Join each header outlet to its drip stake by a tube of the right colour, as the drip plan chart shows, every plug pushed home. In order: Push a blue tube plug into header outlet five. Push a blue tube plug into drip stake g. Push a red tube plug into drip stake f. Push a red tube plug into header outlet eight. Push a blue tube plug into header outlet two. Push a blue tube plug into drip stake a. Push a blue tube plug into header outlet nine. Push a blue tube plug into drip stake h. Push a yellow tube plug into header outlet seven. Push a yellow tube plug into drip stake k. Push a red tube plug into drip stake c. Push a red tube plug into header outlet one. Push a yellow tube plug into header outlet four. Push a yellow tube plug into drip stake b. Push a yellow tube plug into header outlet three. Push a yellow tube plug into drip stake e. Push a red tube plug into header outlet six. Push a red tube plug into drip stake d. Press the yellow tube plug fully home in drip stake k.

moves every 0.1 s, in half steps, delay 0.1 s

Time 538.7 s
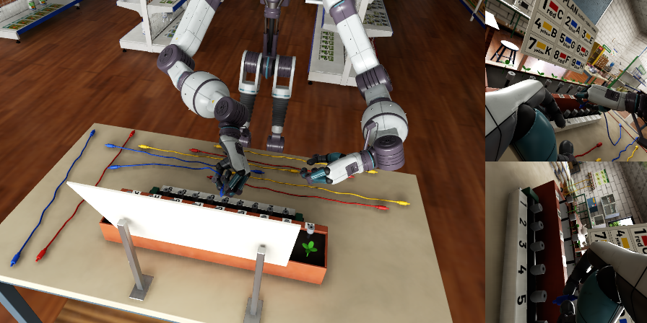C542 R491690431453576456557488419001t523538633i528564635m509556579e440655572 L554678450423543547552499585013t524465633i526418635m509445593e635660556

R501502496508500486500
R503502494514500480500
R503504494516500474500
R503502494515500476500
R501504496512500481500
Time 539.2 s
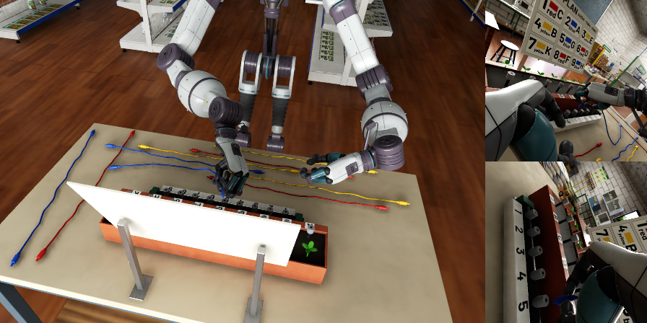C542 R492691430464586463555488418001t523538633i528564635m509556579e440653570 L554678450423543547552500585013t524465633i526418635m509445593e635660556

R501502499507500490500
hold
hold
hold
hold
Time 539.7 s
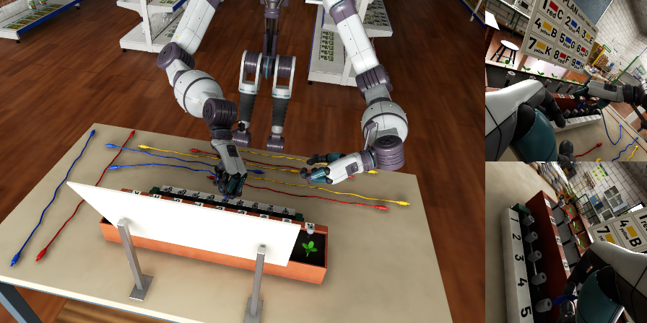C542 R492692430472590468554488417001t523538633i528564635m509556579e440651569 L554678450423543547552499585013t524465633i526418635m509445593e635660556

hold
hold
hold
hold
hold
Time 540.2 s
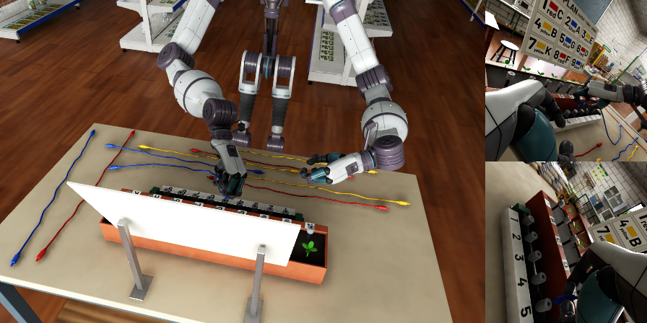C542 R492692430472590468554488417001t523538633i528564635m509556579e440651569 L554678450423543547552500585013t524465633i526418635m509445593e635660556

hold
hold
R499502499503500500500
R499506499504500501500
R500508497504500501500
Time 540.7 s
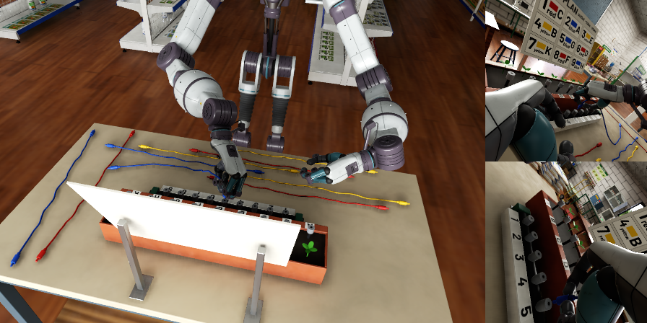C542 R492692430472591469554488417001t523538633i528564635m509556579e440651568 L554678450423543547552500585013t524465633i526418635m509445593e635660556

R501510499504500501500
R500508500
R500508500
R500508500
R500508500
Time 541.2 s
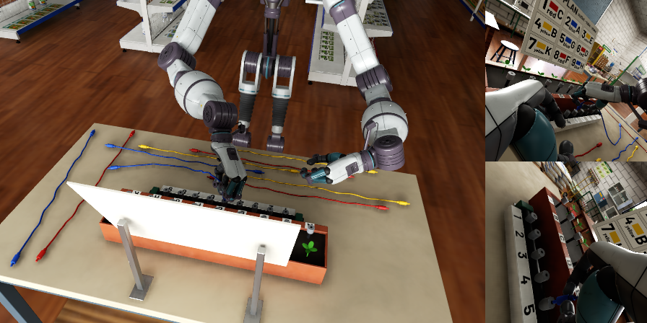C542 R492694430471591471554491416001t523538633i528564635m509556579e441651567 L554678450423543547552500585013t524465633i526418635m509445593e635660556

R500506500
R500506500
R500506500
hold
hold
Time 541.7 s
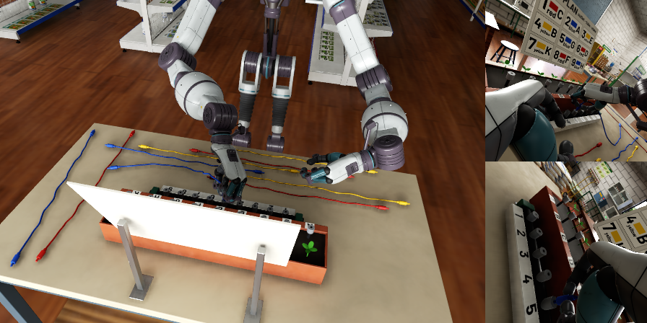C542 R492695430471591471554491417001t523538633i528564635m509556579e442651568 L554678450423543547552500585013t524465633i526418635m509445593e635660556

hold
R500506500501500501500
R499510499500500503500
R499512499
R499514499
R499518499
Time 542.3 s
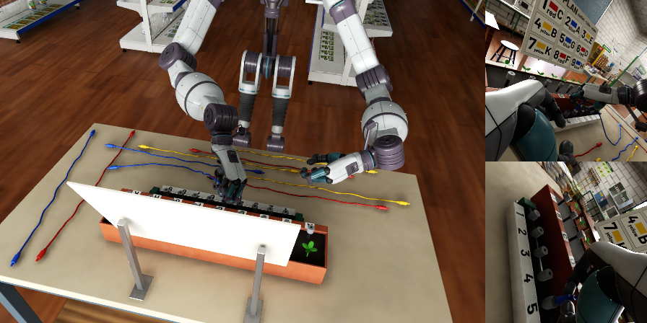C542 R492696430470591471554492417001t523538633i528564635m509556579e442651567 L554678450423543547552500585013t524465633i526418635m509445593e635660556

R499520499e499500501
R499524499
R496524499
hold
R497514500
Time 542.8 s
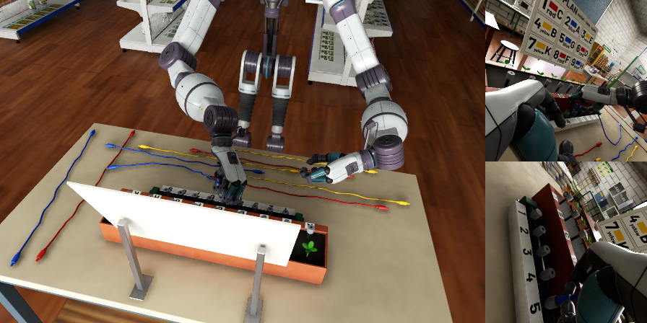C542 R492698430470591471554491417001t523538633i528564634m509556579e442651567 L554678450423543547552500585013t524465633i526418635m509445593e635660556

R499510499
R499504499
R499500499
R500498500
R500496500
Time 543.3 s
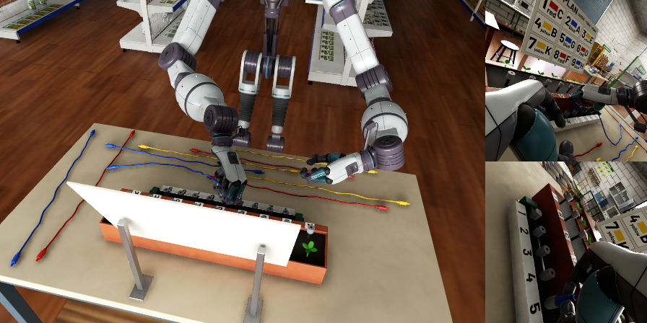C542 R492697430470591471554492416001t523538633i528564635m509556579e442651567 L554678450423543547552499585013t524465633i526418635m509445593e635660556

hold
hold
hold
R500500500
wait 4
Rt503517493i503487492m500500501 L494498503497502497500
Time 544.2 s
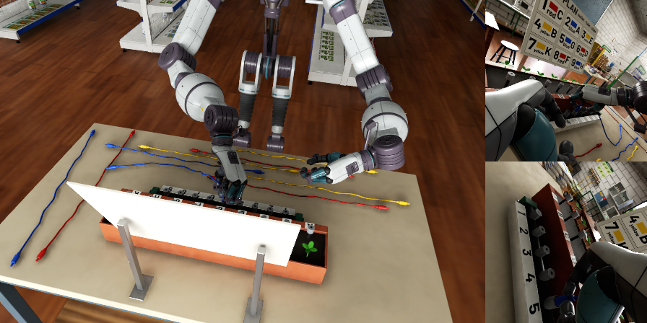C542 R492697430469591471554492417001t523538634i528564635m509556579e442651568 L554677450423543547552500585013t524465633i526418635m509445593e635660556

Rt502510496i501498497m500499506 L492494506491504495500
Rt501502499i499511500m500500508 L485488510486506492500
Rt501499499i498515500m500499512 L479486513481508488500
R501496501i498514500m500499511 L474482516477510486500
R504494504t500499500m500500510 L474480516476510485500
